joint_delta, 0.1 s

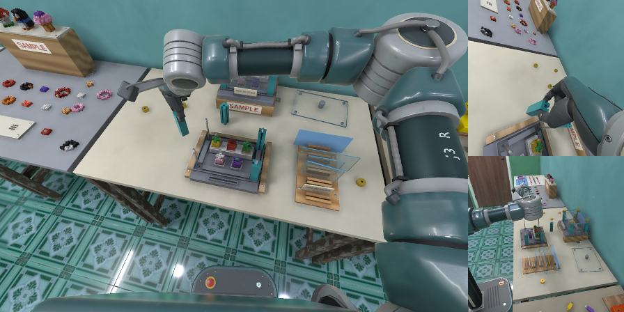R joints 98 13 -95 102 65 -64 60, 502 166 158, 0 0 -100, 81 59 0, 8, tips 16 30 124, 17 61 125, 6 45 63, -10 43 56, -22 42 51. Torso joints 611. Base. Head 2 57. Camera 124 2 539, 55 2 -84, 4 -100 0

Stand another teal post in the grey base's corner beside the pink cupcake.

R523491496531486436618492t502518495i502483494m500500500r500500500l500500500 T501 B500500500 E499500
